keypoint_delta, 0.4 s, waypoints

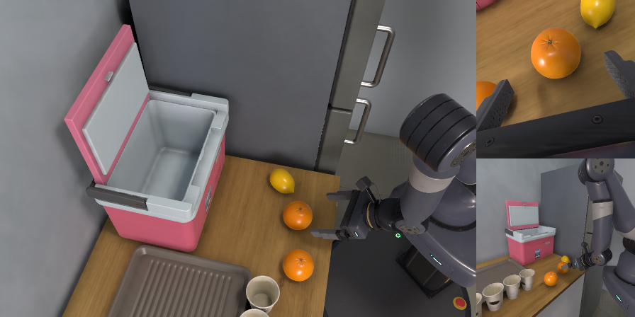R 210 1003 569, -73 60 34, 43 1 90, 105. Camera 1090, 0 80 60, 100 1 0

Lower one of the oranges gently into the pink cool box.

R495505502502501504498501496
